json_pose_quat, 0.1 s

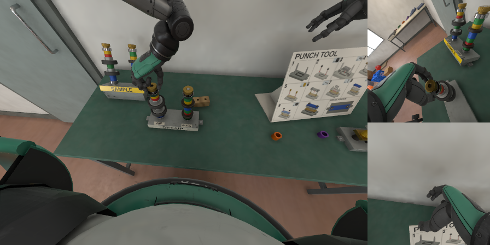R 659 -381 317, 9 50 -86, 99 -17 0, 70, tips 15 4 124, 24 89 125, 6 89 125, -10 40 66, -21 40 59. L 416 172 220, 0 0 -100, 16 -99 0, 31, tips 15 -22 124, 24 -68 126, 7 -68 125, -10 -40 66, -21 -39 60. Base. Head 8 55. Camera 100 10 524, 52 8 -85, 14 -99 -1
{"right": {"position": [0.659, -0.381, 0.317], "rotation": [0.168, -0.739, -0.621, -0.200], "gripper": 0.070, "thumb": [0.015, 0.004, 0.124], "index": [0.024, 0.089, 0.125], "middle": [0.006, 0.089, 0.125], "ring": [-0.010, 0.040, 0.066], "little": [-0.021, 0.040, 0.059]}, "left": {"position": [0.416, 0.172, 0.220], "rotation": [0.002, -0.997, -0.079, 0.002], "gripper": 0.031, "thumb": [0.015, -0.022, 0.124], "index": [0.024, -0.068, 0.126], "middle": [0.007, -0.068, 0.125], "ring": [-0.010, -0.040, 0.066], "little": [-0.021, -0.039, 0.060]}, "base": [0.000, 0.000, 0.000], "head": [0.136, 0.955]}

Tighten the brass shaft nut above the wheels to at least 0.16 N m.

{"right": {"position": [0.658, -0.381, 0.317], "index": [0.024, 0.090, 0.125], "ring": [-0.010, 0.041, 0.065], "little": [-0.022, 0.040, 0.058]}, "left": {"rotation": [0.002, -0.988, 0.156, 0.001], "gripper": 0.014, "thumb": [0.016, -0.041, 0.120], "index": [0.022, -0.057, 0.123], "middle": [0.006, -0.061, 0.123], "ring": [-0.010, -0.040, 0.063], "little": [-0.021, -0.039, 0.057]}}
